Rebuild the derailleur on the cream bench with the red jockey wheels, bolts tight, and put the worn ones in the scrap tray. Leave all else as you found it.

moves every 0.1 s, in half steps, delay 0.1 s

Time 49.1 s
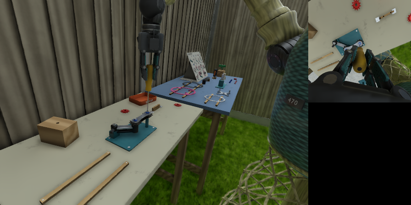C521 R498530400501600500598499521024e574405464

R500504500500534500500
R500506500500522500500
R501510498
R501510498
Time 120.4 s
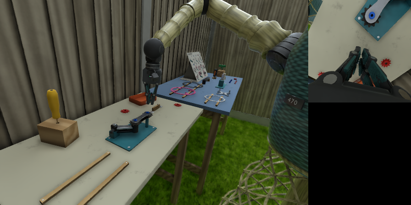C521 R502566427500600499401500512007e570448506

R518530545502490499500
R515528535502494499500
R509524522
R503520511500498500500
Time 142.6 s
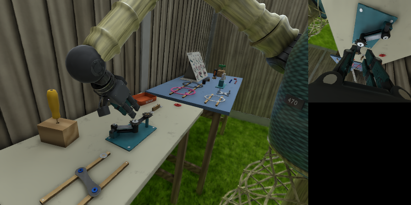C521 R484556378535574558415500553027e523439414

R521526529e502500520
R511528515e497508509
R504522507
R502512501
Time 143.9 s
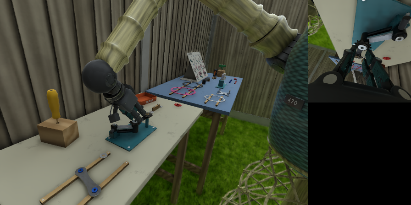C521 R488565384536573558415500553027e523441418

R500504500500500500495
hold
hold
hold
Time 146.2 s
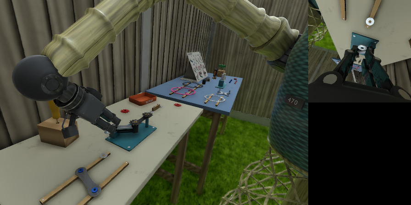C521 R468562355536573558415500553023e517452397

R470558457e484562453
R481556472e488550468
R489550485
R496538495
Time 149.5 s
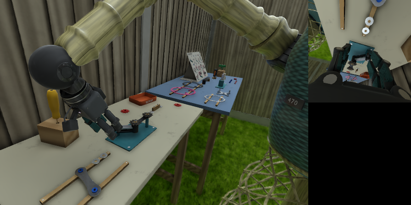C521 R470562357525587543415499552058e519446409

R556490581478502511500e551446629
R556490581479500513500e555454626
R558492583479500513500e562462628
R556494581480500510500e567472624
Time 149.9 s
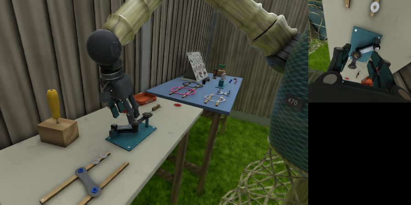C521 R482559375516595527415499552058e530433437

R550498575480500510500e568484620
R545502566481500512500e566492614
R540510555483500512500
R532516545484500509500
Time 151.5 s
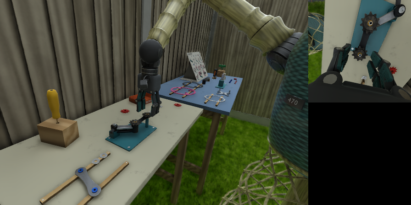C521 R499567400500600500415500553058e551434478

R499514498e495504497
hold
hold
R500500500500500500481
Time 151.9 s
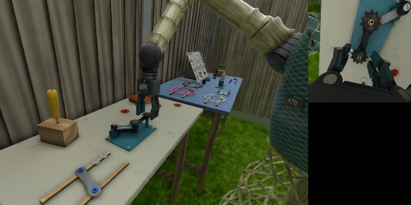C521 R499570400500600500415500553058e549435477

hold
hold
R502502499
hold
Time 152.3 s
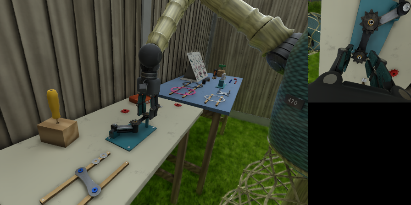C521 R499570400500600500415500553045e549435477

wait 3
R499498498
R499496498
R500494500
R500494500
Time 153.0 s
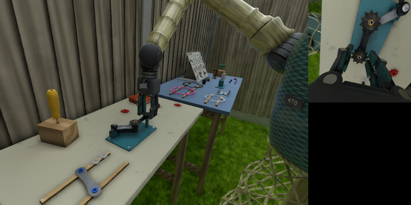C521 R499569400500600500415500553045e550435477

R500496500
R500498500
hold
hold
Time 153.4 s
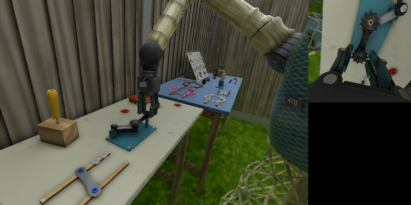C521 R499568401500600500415500553045e550434478

hold
R500486500
R500468506e523488514
R500462534500502500500e540492536
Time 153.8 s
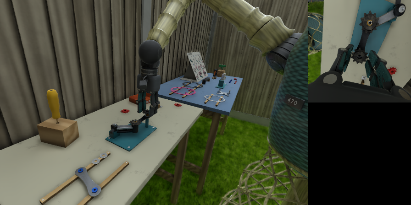C521 R499565401500600500415500553045e551434478

R499470567500504500500e553500557
R496488591500506500500e556512567
R495508602502506499500e551522566
R493520602502506499500e548528561
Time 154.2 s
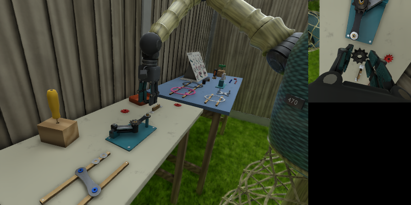C521 R498560417500600499417500555045e561434489

R495524602502506499500e547528557
R497524601e548528554
R495524602502504501500e547530551
R493524602502506499500e546532549
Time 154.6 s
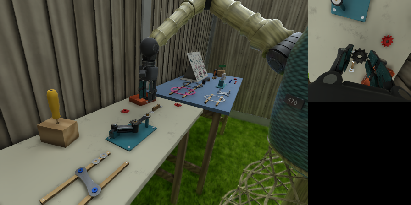C521 R496565439500600499419500558045e572441503

R495524602502504499500e545532545
R495524602502504499500e544532541
R496524604502504501500e543532537
R495524602502504501500e540532534
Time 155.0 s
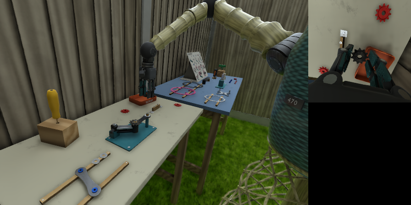C521 R495570462500600499421501561045e582450514

R496522597502504499500e536532531
R495518581502504499500e528526523
R497514557
R499508530502502499500
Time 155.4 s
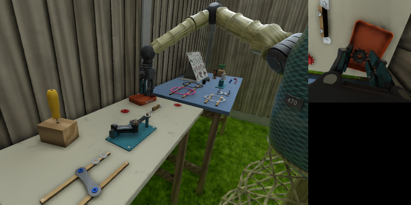C521 R494574482500600499423501563045e590457521

hold
hold
hold
hold
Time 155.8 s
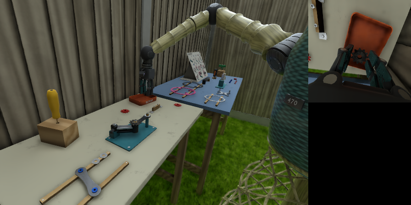C521 R494575484500600500423500564045e591458522

hold
R502516508501504502500
R503534516501506502500
R503542511500504500500
R501538504500502500500e490516503
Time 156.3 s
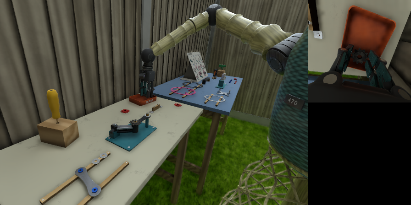C521 R494580487500600500425500566045e590459522

R500528500
R499518498
hold
hold
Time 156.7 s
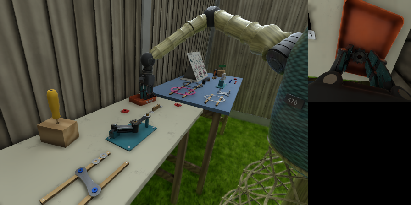C521 R494584487500600500425500566045e588462522

R500504500
R500500500500500500511
hold
hold
R501500498
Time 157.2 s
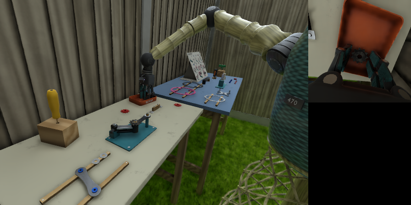C521 R494584487500600500425500566056e588462522

hold
hold
hold
R499474498
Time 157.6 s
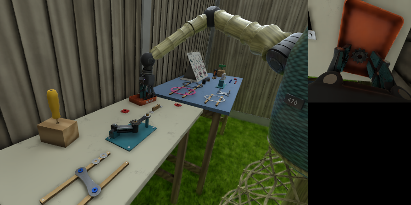C521 R494584487500600500425500566056e588462522

R498448494
R487444472500498500500e503472491
R474456449502496499504e475472478
R460474429502492499500e447470464
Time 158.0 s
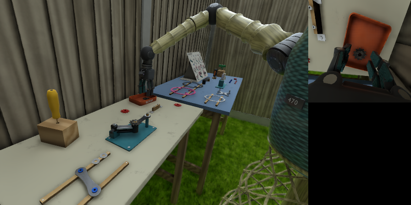C521 R492574483500600500425500566056e590458521

R454490418500490500500e432474456
R453498414500492500500e427478451
R452500412498492501500e426482449
R452502412498492501500e430486448
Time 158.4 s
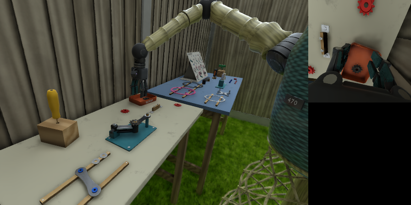C521 R482572465500600501421500561060e576452512

R454504411500492500500e432490448
R455506413498490501500
R455508420498490501500
R466518435499492502500
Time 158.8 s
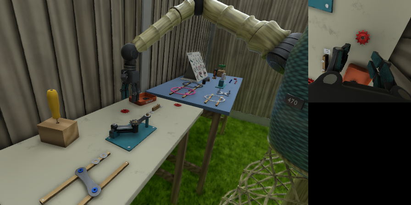C521 R472572446501600500416500555060e560450499

R476522455
R489514476
R498506492500500500500
hold
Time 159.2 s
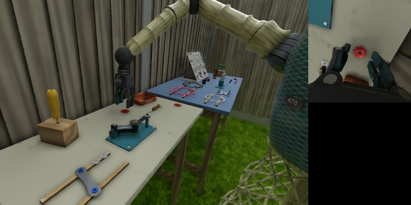C521 R468576438500600500415500553060e551450491

hold
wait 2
R501500502
hold
hold
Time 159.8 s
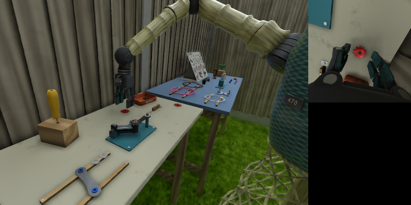C521 R468576438500600500415500553060e551450491

hold
R501524502e495514506
R502546506
R500552506
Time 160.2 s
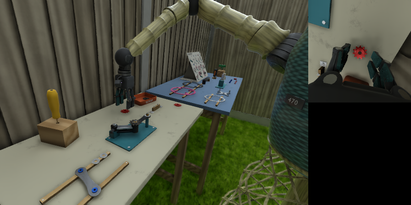C521 R468579438500600500415500553060e550451492

R499540502
R502520499
hold
R499502498
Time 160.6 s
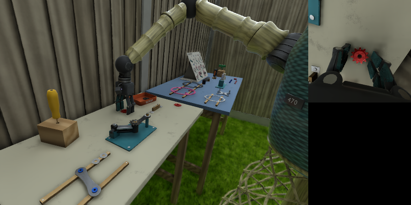C521 R468586439500600500415500553060e548455491

hold
hold
hold
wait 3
R501502498500500500478
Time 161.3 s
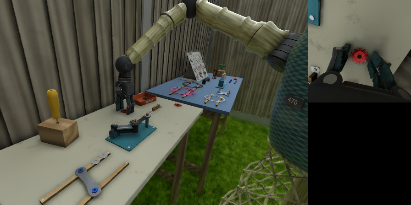C521 R468586439500600500415500553060e547455491

hold
hold
R498504501
hold
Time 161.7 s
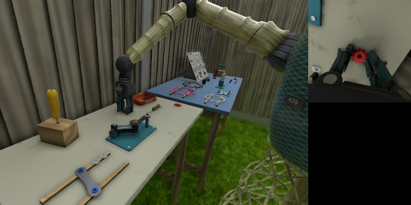C521 R468585439500600500415500553045e548455491

hold
hold
R503478497
R507450489502500499500e520472502
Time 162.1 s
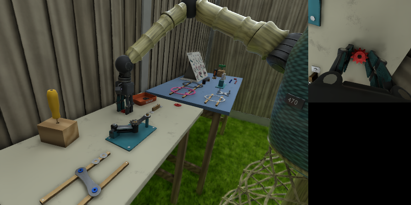C521 R468585439500600500415500553045e548455491

R522432468505500496500e520458492
R538426447507500496500e516444476
R548432431508500493500e510438465
R555442425508500493500e504440459
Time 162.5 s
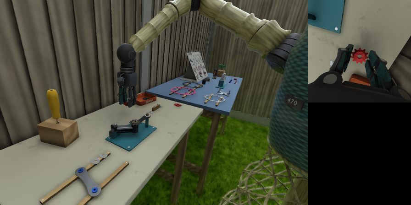C521 R474570431501600504415499553045e552446489

R558450422508500493500e503444455
R559454419506500494500e502446451
R559460417506500494500e497452449
R557470420508500493500e491458444
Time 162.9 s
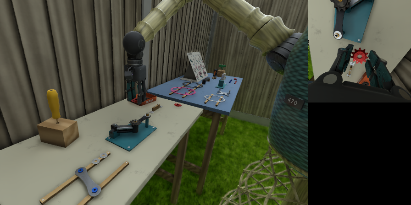C521 R487559414505599510415499553045e552434479

R552496430508500493500e483472443
R541520444506500494500e473488445
R525538465505500494500e469502459
R512544484503500495500e470512471
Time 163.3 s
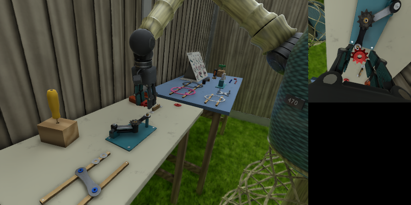C521 R497559400509598516415499553045e549427467

R505538494501500498500e481514485
R502526499e489510493
Re496504499
R500504500
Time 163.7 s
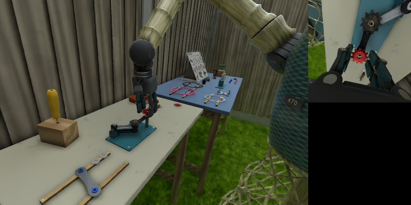C521 R498566399511598517415500553045e544430462

hold
hold
R500504500
R500508500
R500510500
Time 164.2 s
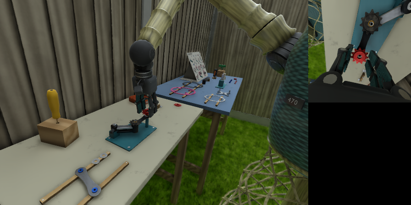C521 R498566399511598517415500553045e543430462

R499510498
R501508498
R502506499
hold
